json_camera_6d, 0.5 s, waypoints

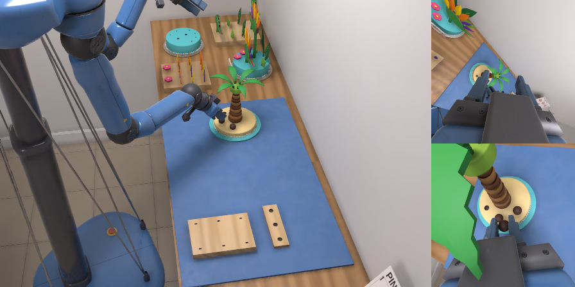R 17 -114 1982, 46 27 85, 59 62 -52, 25. L -60 -499 1897, 79 52 32, 40 -4 -92, 60. Base. Camera 2193, 0 -73 -68
{"right": {"position": [0.017, -0.114, 1.982], "rotation": [0.665, -0.737, -0.123, 0.591, 0.620, -0.516], "gripper": 0.025}, "left": {"position": [-0.060, -0.499, 1.897], "rotation": [0.467, -0.851, 0.239, 0.397, -0.039, -0.917], "gripper": 0.060}, "base": [0.000, 0.000, 0.000]}

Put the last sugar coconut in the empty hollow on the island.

{"right": {"position": [0.034, -0.156, 2.064], "rotation": [0.493, -0.866, -0.088, 0.732, 0.467, -0.495], "gripper": 0.021}, "left": {"position": [-0.060, -0.499, 1.897], "rotation": [0.468, -0.851, 0.239, 0.397, -0.040, -0.917], "gripper": 0.060}, "base": [0.000, 0.000, 0.000]}
